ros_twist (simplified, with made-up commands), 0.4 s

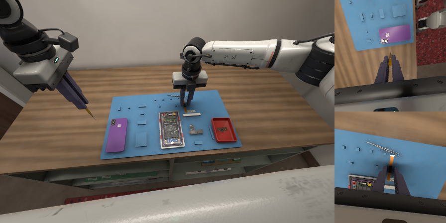R 518 -147 32, 0 0 -100, -4 -100 0, 22. L 436 228 188, 0 0 -100, -100 4 0, 10. Base. Head -8 54. Camera 142 -10 506, 58 -8 -81, -13 -99 0

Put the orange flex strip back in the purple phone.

right_twist: {linear: {x: 0.000, y: -0.001, z: -0.019}, angular: {x: 0.00, y: 0.00, z: 0.00}}
right_gripper: {position: 0.000}
left_twist: {linear: {x: 0.000, y: 0.000, z: 0.000}, angular: {x: 0.00, y: 0.00, z: 0.00}}
left_gripper: {position: 0.000}
cmd_vel: {linear: {x: 0.000, y: 0.000}, angular: {z: 0.000}}
head: {pan: 0.00, tilt: 0.00}
